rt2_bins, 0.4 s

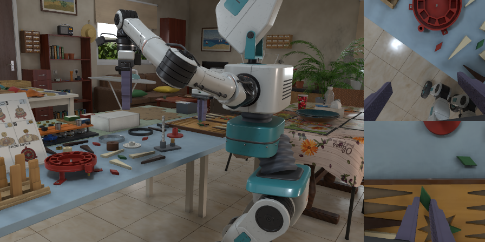R 460 -395 76, 0 1 -100, 95 -32 -1, 19. L 360 420 271, 0 0 -100, 56 -83 0, 128. Base. Camera -293 1272 427, 46 -87 -20, -88 -47 3

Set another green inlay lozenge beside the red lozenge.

0 134 60 120 127 127 96 236 128 128 128 128 128 128 0 128 128 128
